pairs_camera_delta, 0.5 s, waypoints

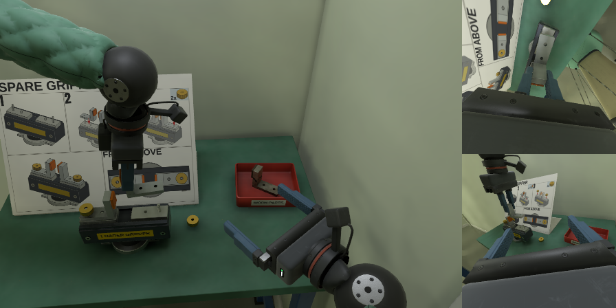R 46 92 597, -64 -46 61, 76 -45 46, 110. L -189 44 662, -18 75 64, 21 66 -72, 25. Camera 1539, 2 -75 -66

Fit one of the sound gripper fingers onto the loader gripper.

R: position x=+0 y=+0 z=+1 rotation rx=+0.0 ry=+0.0 rz=+0.0 | L: position x=-2 y=+20 z=+15 rotation rx=-1.5 ry=+4.5 rz=+5.1 grip=-25
